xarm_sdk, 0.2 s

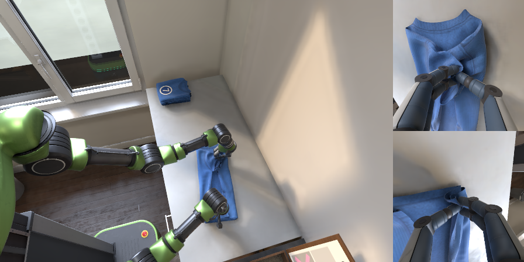R 553 32 824, -36 6 -93, -92 14 37, 0, tips 0 -5 141, 12 7 144, -12 8 144. L 703 307 843, -23 7 -97, 93 -26 -24, 0, tips 0 4 141, 12 -7 144, -12 -6 144. Base. Camera 431 -192 1925, 15 54 -83, 97 -25 1
right.set_servo_cartesian([553.0, 31.8, 824.5, 158.3, 0.1, -98.6])
right.set_gripper_position(0)
right.move_thumb(0.0, -4.9, 141.0)
right.move_index(11.5, 6.9, 144.1)
right.move_middle(-11.5, 7.9, 144.5)
left.set_servo_cartesian([702.9, 307.1, 842.5, -166.2, -0.1, 74.2])
left.set_gripper_position(0)
left.move_thumb(0.0, 3.5, 140.8)
left.move_index(11.5, -7.3, 144.3)
left.move_middle(-11.5, -5.9, 143.9)
base.move(0.0, 0.0, 0.0)

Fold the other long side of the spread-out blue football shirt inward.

right.set_servo_cartesian([556.3, 31.1, 824.5, 161.8, -0.1, -98.6])
right.move_thumb(0.0, 0.1, 139.0)
right.move_index(11.5, 0.9, 142.1)
right.move_middle(-11.5, 0.9, 142.5)
left.set_servo_cartesian([705.3, 306.7, 842.2, -168.1, -0.2, 74.2])
left.move_thumb(0.0, -0.5, 139.8)
left.move_index(11.5, -1.3, 142.3)
left.move_middle(-11.5, -1.9, 142.9)
